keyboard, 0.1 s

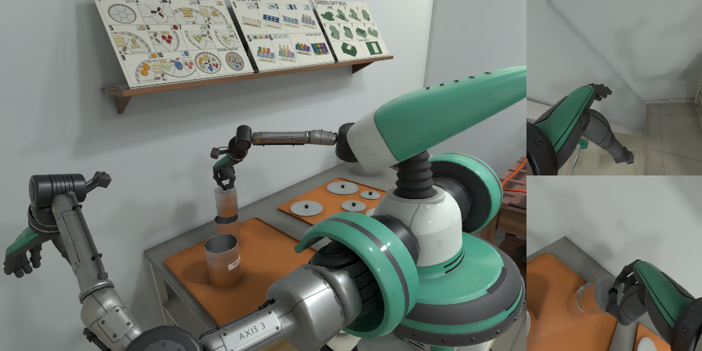R -166 431 979, -1 100 0, -72 -1 70, 3, tips 18 34 106, 18 59 109, 7 45 62, -10 43 56, -22 42 51. L -437 372 493, -1 100 0, 95 1 -31, 96, tips 15 21 118, 21 -114 119, 4 -115 120, -12 -115 117, -28 -112 97. Base. Camera 664, -3 37 93, 100 7 0

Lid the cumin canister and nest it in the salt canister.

R> a1 f2 w1 x3 L> x1
